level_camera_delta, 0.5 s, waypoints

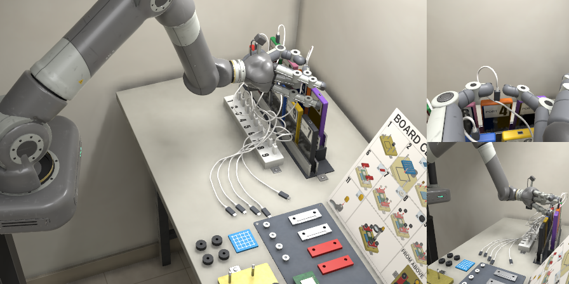R 247 1018 1430, 96 7 25, 25 3 -97, 16, tips 0 -20 158, 30 125 157, 0 19 159, -30 125 157. Base. Camera 1251, 0 67 74, 100 -1 0

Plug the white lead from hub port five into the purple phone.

R490499495501499500499t500500500i500501499m500498501r500500500 B500500500
